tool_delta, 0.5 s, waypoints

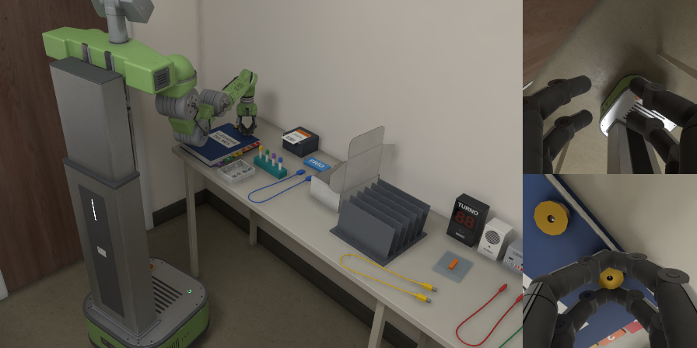R -39 1149 2089, 0 100 0, 100 0 5, 0, tips 19 -3 145, 18 4 145, -18 4 145, -18 -2 146. L -636 1129 2159, 0 100 0, 100 0 -7, 33, tips 18 25 147, 18 -25 147, -18 -25 147, -18 25 147. Base. Camera 1198, 1 55 83, 100 -2 0

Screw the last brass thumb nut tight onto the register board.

R500500500500501618500t499524484i500467476m500465475r500535474 L500500500500500500501i500500500m500500500r500500500 B500500500
